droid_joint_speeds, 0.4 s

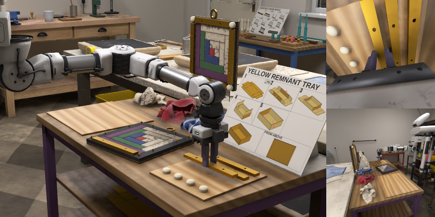R joints -19 92 100 77 86 81 8, 812 -194 44, 0 1 -100, 91 40 1, 23. Torso joints 637. Base. Camera 297 -1573 642, 25 93 -28, 97 -25 0

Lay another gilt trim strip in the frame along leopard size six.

[-0.46, 0.09, -0.14, 0.35, -0.02, 0.10, 0.04, 1.00, 0.005, 0.000, 0.000, 0.000]
